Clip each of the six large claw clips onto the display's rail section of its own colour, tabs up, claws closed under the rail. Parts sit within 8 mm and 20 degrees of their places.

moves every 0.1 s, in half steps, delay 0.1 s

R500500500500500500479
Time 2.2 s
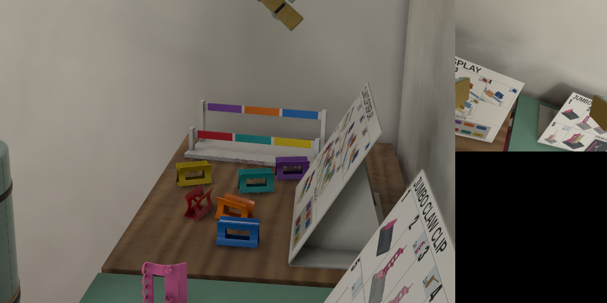C516 R529534579570564468492463407176e404388573

R500500502
R501500506502500498460
R501510526510506497469
R501530557521514497462
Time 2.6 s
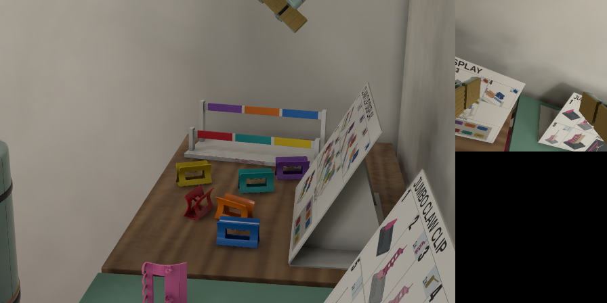C516 R529535582570564469488468406130e404388574

R501550583533524494500
R501564595543534494470
R501566597551540493500
R501564595555542495468
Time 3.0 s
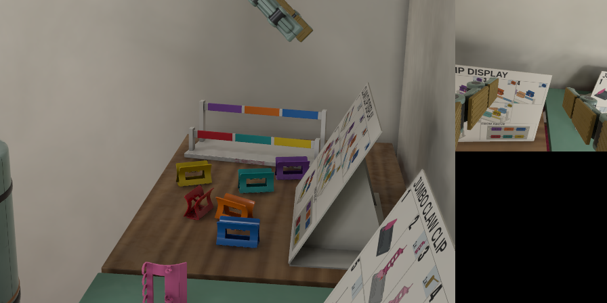C516 R529546600567569472466495406093e415392586

R500562589557544496500
R501560583559546496468
R502558579557548497500
R502556575557548499500
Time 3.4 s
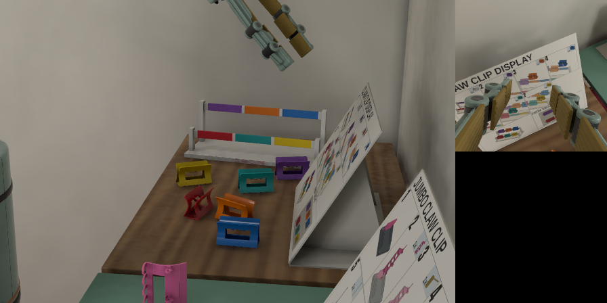C516 R529559617561576478436530429052e424398597

R502554575554550501500
R503554571552552501500
R503554571552552501500
R501554571550552501500
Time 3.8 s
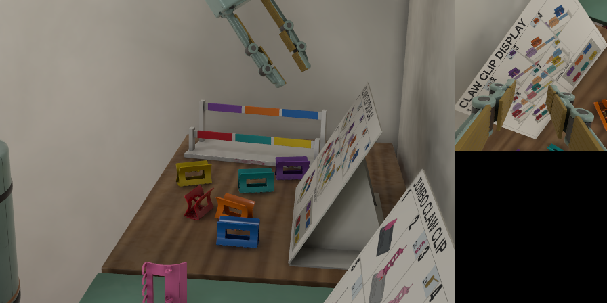C516 R530571633554583484417549474052e432403605

R503554569550554503500
R503554571548556504500
R503554571546556504500
R502556573546558504500
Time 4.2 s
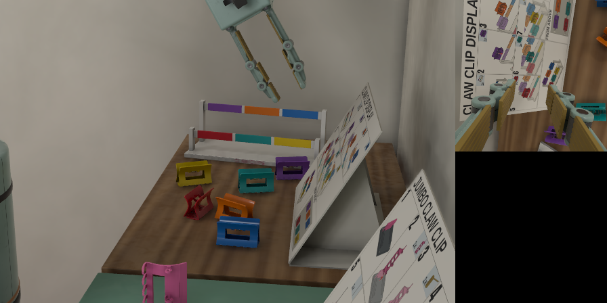C516 R530582648548587491417548526052e439410614

R502558573546558506500
R504560573544560506500
R504564577542560506500
R505568583540560505500
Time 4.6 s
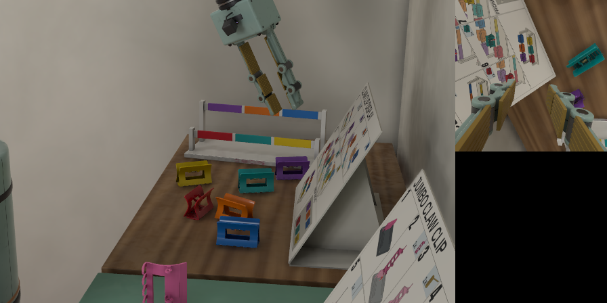C516 R530597666541591497442528577052e447419624

R507572586537560507500
R506578590535558507500
R509580586531552506500
R512578578527542506500
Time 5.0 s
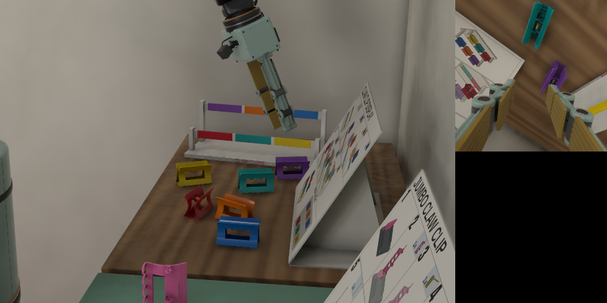C516 R531612682537593500475510596052e455433638

R513560554520528505500
R510536528512514502500
R507514511508504499500
hold
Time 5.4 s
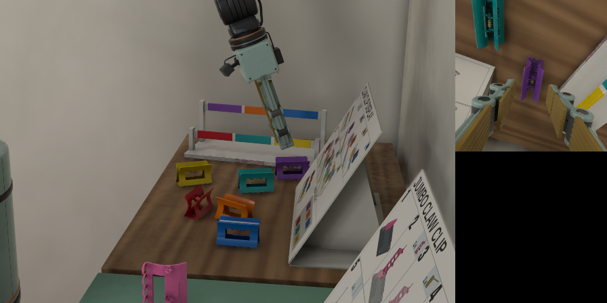C516 R533621690535594503489501599052e459441644

hold
hold
R500500500500500500500
hold
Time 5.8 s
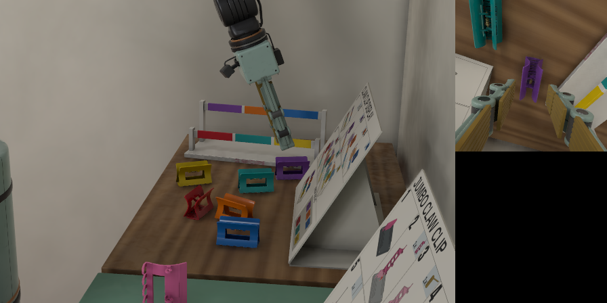C516 R533621690535593504489500599052e459441644

R508512501
R518528500
R522540501
R518538500
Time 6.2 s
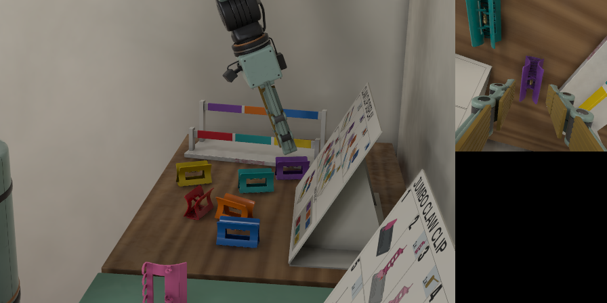C516 R536626690535594504489500599052e463445645

R512526502
R508518501
R504506501
R502502500
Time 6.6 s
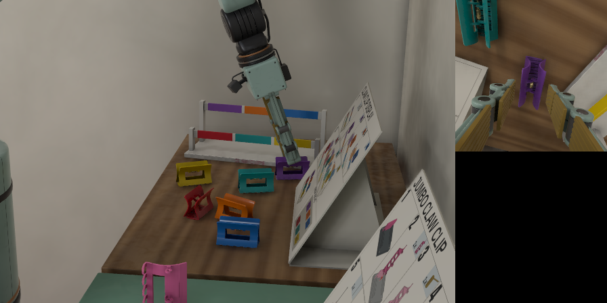C516 R538630690535594504489500599052e465448646

hold
R500500500500500500472
hold
hold
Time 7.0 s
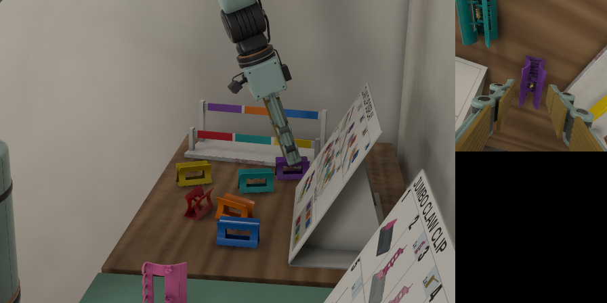C516 R538630690535593504489500599049e465449646

hold
hold
hold
hold
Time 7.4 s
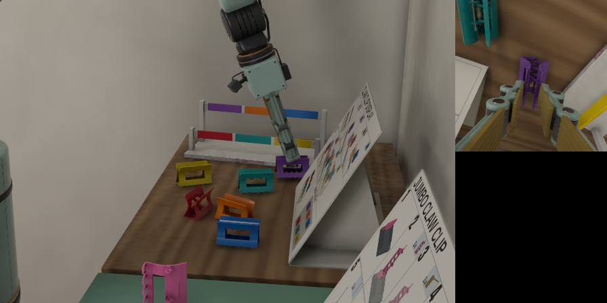C516 R538630690535593504489500599025e465448646

hold
R499490504
R495474509500500498500
R482448528503504496500
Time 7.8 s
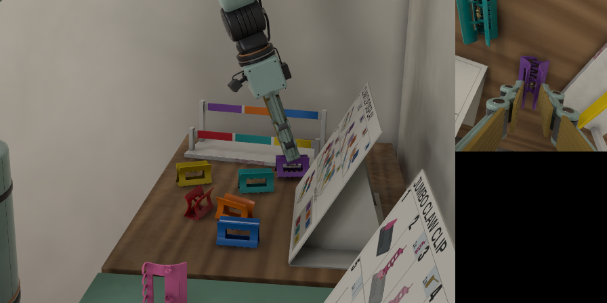C516 R537628691536593504489500599025e464447646

R467432548503506494500
R459430565501510494500
R454438573501512494500
R452446576501514496500
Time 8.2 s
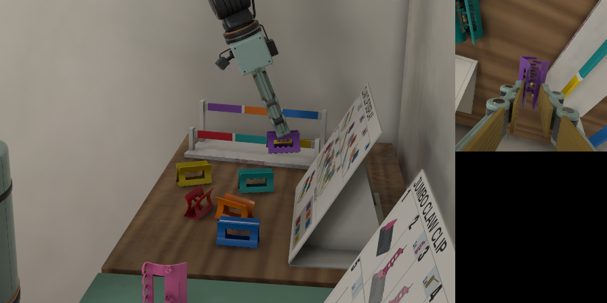C516 R530614703540592503495498600025e452439649

R449448580500516498500
R449452582500516500500
R449458582500518500491
R449460582500518500500
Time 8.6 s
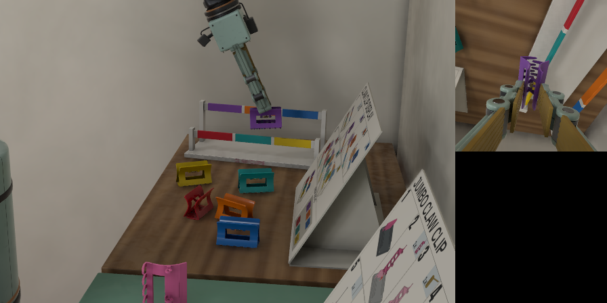C516 R519603720541591499508498600025e440437657

R446462586500518502490
R446466586499518504490
R446468586499516504492
R446474588499514504500
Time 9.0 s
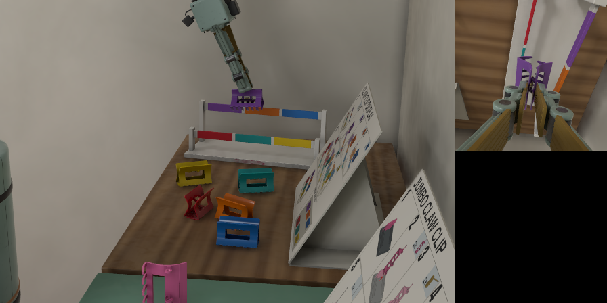C516 R507595738539592492521499598009e431441666

R446482586501512504497
R454496573501510504500
R464506556502506502500
R482514532502502502500
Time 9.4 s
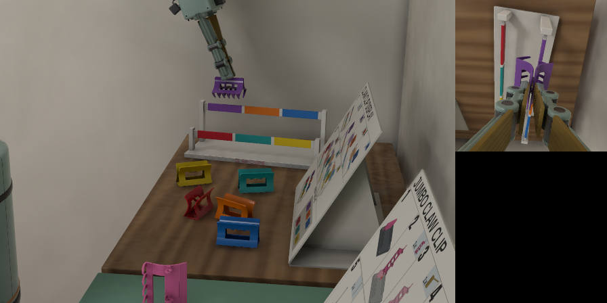C516 R496594754535593489529501596008e426448674

R494514513
hold
hold
R500500500
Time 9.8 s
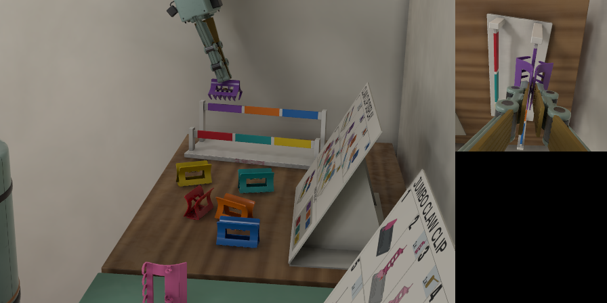C516 R496595755535593489528500596008e426449676

hold
R500502500
R500512498502502500500
R498524498
R498534498500502500500
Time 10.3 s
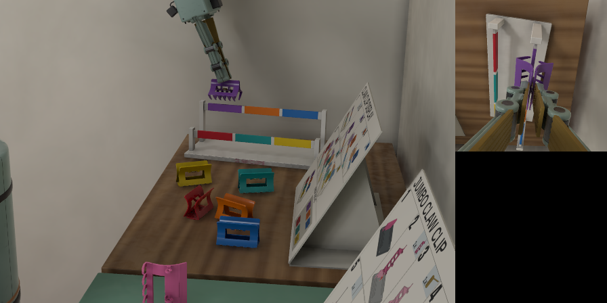C516 R496597755535593490529499596008e426450676

R498534500
R500530500
R500524500
R500516500
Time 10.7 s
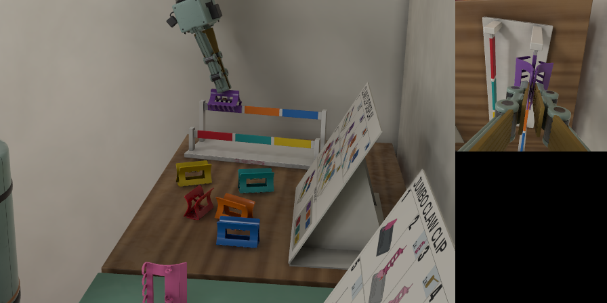C516 R496604754535593489530500595008e427453678

R500510500
hold
R500506500500500500515
hold
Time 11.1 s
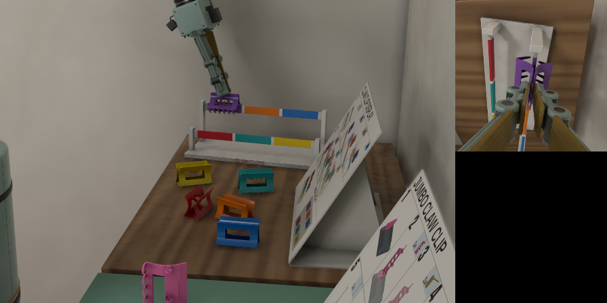C516 R496605754535593490530500595008e427454679

R500508500500500500530
hold
R500504500500500500527
hold
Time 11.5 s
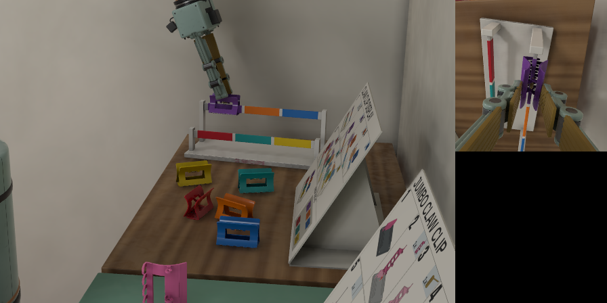C516 R496606754535593490530500595043e427454679

hold
hold
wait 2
R501490496
R502478488
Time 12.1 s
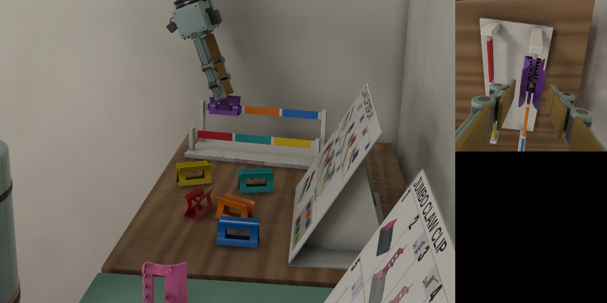C516 R496606754535593490530500595052e427454679

R501464462501502506500
R499462433502504514500
R499468403505506525500
R499482387508508531500
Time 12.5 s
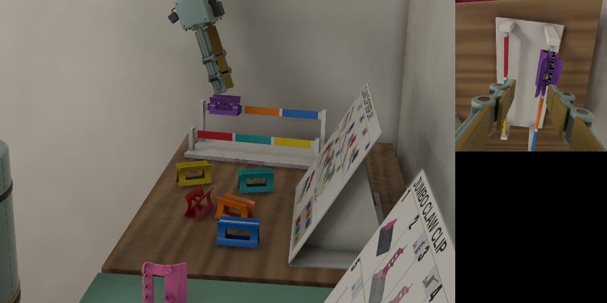C516 R496598742527596491532500595052e430443668

R500494379518508533500
R500498381526506530500
R499502389531504522500
R501506399533502510500
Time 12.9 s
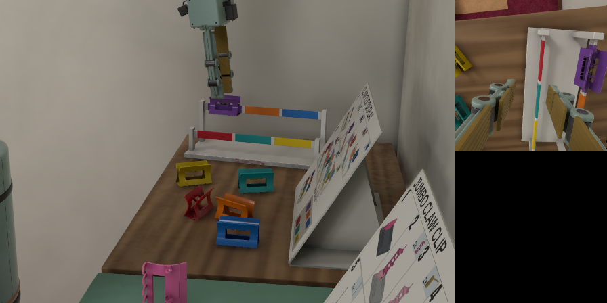C516 R496598715509599511536486592052e438428647

R500508409529502498500
R501506415524502489500
R502508428514504486500
R502508440506506485500
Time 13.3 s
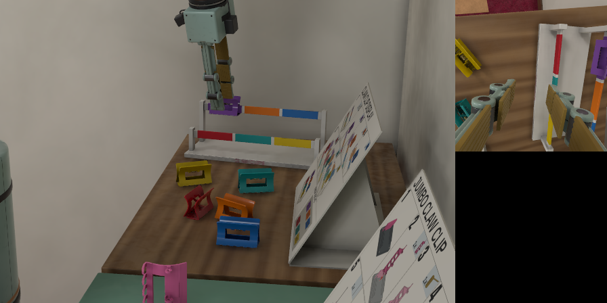C516 R496600700517595526535470588052e439419632

R498508451504506486500
R498508453502504486500
R501510450499504490500
R503516446495506489500
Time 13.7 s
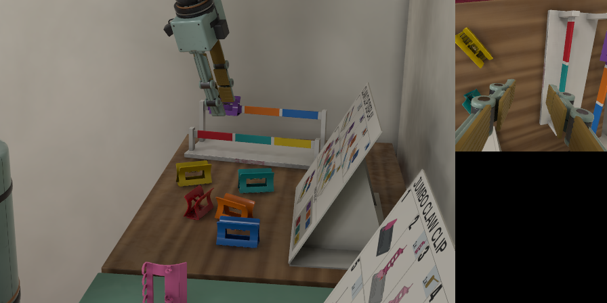C516 R496600691527592528535464586052e437416629

R505516446493508489500
R501514446491508489500
R501516434489510489500
R502520422485512488500
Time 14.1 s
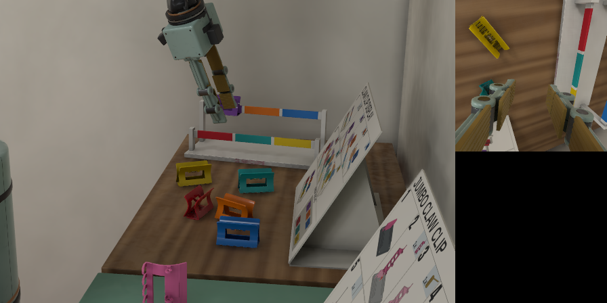C516 R497602680535591523537464586052e437416629

R499524405481516487500
R500528391477520491500
R501530383473522494500
R502534379470522500500
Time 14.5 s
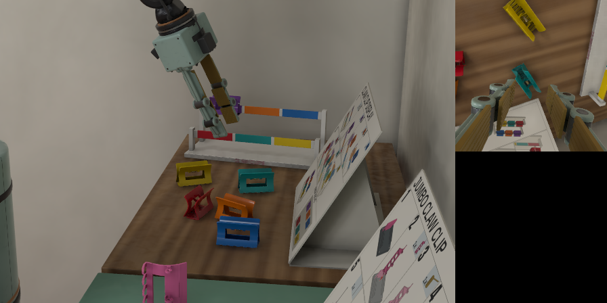C516 R497607659542590507545472585052e439417629

R500536379471522504500
R502540379473522508500
R501542383474520513500
R504546396478518515500
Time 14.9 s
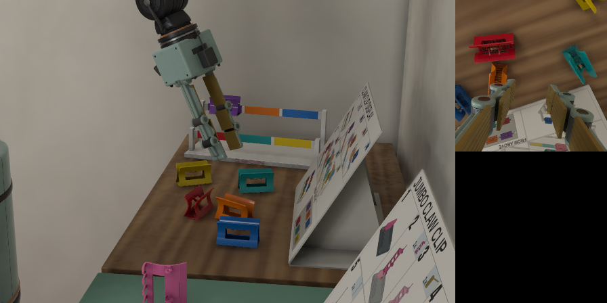C516 R498614634537592486558489581052e447421628

R505542418482514512500
R505532450489510509500
R503518478
R501508494496502501500
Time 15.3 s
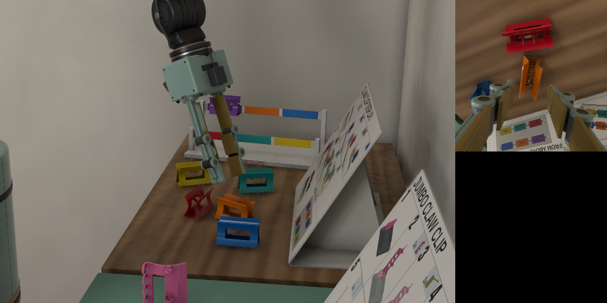C516 R499621622529593477564499577052e456426627

hold
hold
hold
R504518497
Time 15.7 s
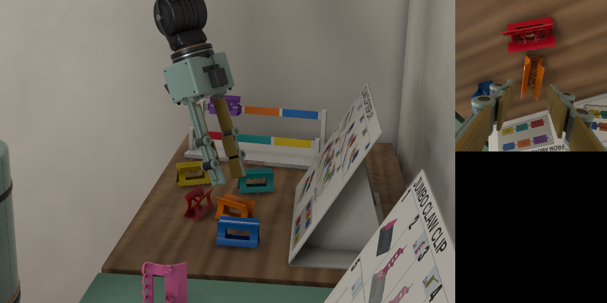C516 R499621622529593476564500577052e456427628

R511534493
R513542492
R509534491
R509522493
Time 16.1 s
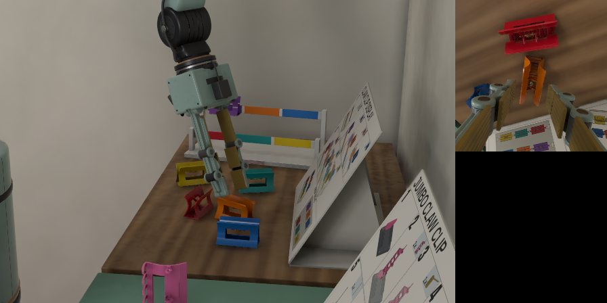C516 R501628621529593476564500577052e463433630

R507514495
hold
hold
hold
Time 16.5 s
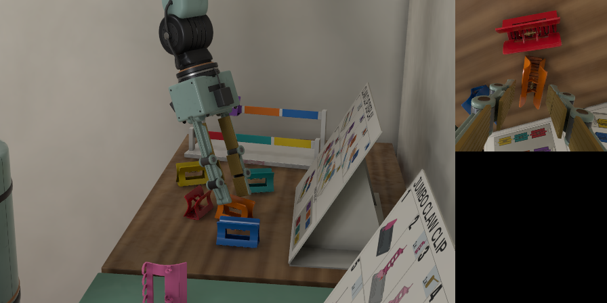C516 R502630620529593476564500577052e464435630

R500500500500500500472
hold
hold
hold
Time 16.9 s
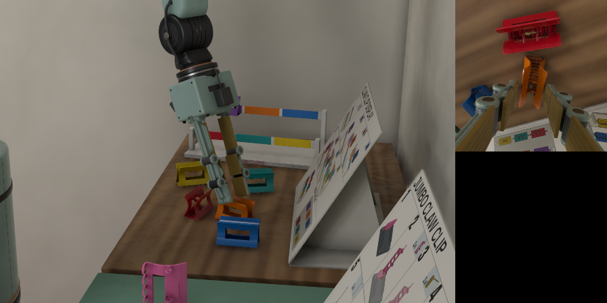C516 R502630620529593476564500577035e464435630

hold
hold
hold
hold
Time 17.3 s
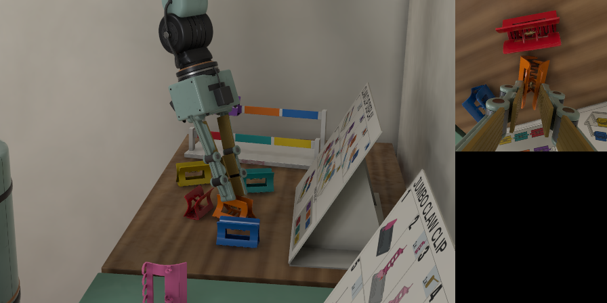C516 R502630620529593476564500577025e464435630

R502480502500498498500
R501452506503496496500
R503414521505494493500
R507394539507492491500
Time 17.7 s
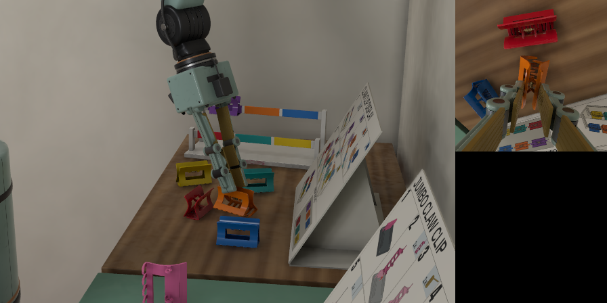C516 R503617623534592479561495579025e457427626

R508392562508488489500
R513404580506486489500
R517420597503486490500
R518434607501488490500
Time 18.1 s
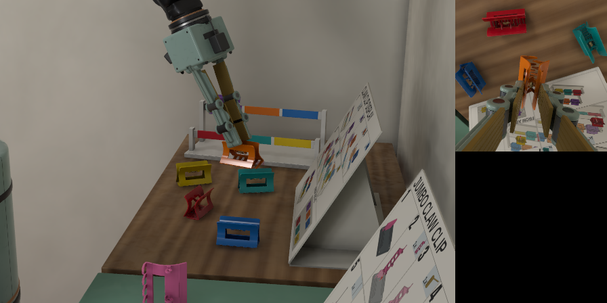C516 R505600638541590486554489584025e439413621

R519446616501488492500
R518454621499488492500
R520462624499488494500
R520470626497488496500
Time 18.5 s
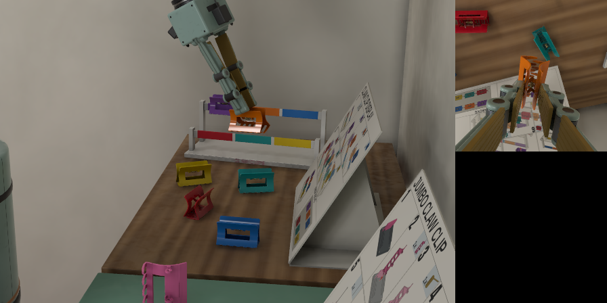C516 R508590662546588488546488588025e431413628

R522478626496488497500
R521486628496488499500
R521490628496488499500
R521494628496490501490
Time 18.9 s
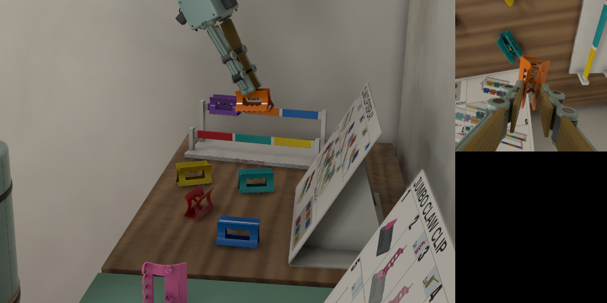C516 R512586689546588487540493591025e430419640

R521498628497490504490
R521504628499490506490
R522510626499490506500
R522514626501490506492
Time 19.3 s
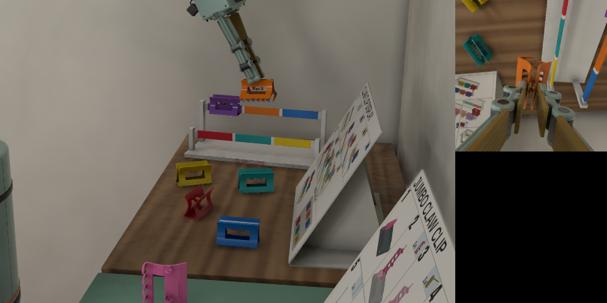C516 R516586715542590486535499594017e433431654

R522522626501490506500
R520526622503492504492
R518534607504492503492
R517536583506494503500
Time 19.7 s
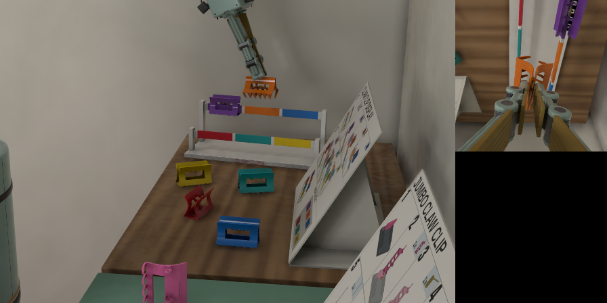C516 R520591740537592486531502595010e438448668

R512530550
R505520521504496499497
R501508504
R502504500504498499500
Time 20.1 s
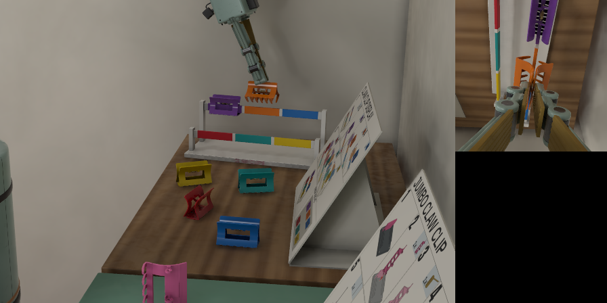C516 R521595747537592488529501596008e439454672

hold
hold
R498512498504498499500
R498524498506496499500
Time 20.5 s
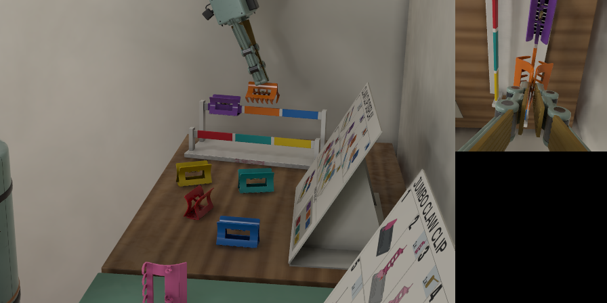C516 R521596747537592490528499596008e439453671

R498532498
R500534500
R500532500
R500524500
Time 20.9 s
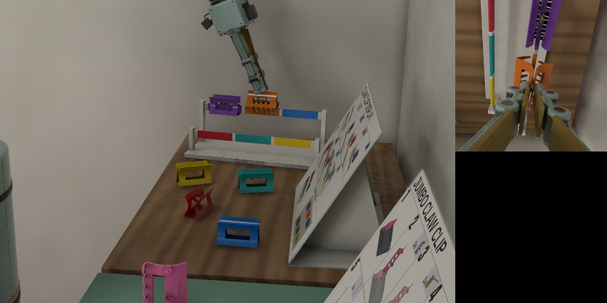C516 R521603747538592492527498596008e440455672

R500514500
R500506500
R500504500
R500506500500500500515
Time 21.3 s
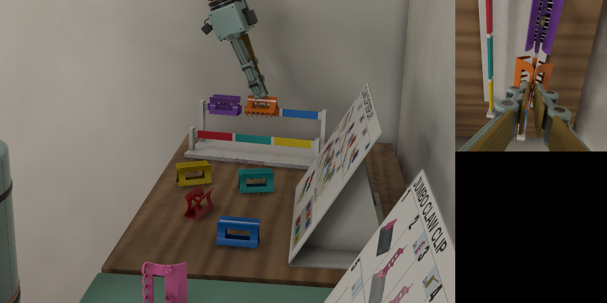C516 R521605747538592492527497596008e441456673

hold
R500506500500500500526
R502502500
R500502500500500500516
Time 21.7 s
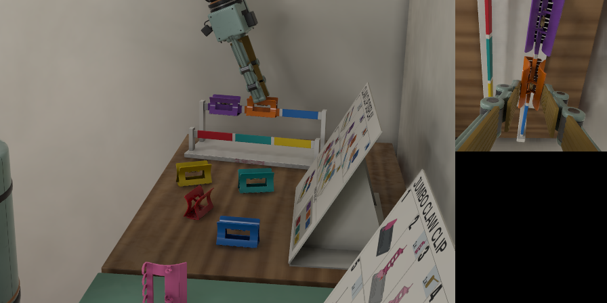C516 R521606747538592492527497596041e441456673

hold
hold
hold
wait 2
R501490496
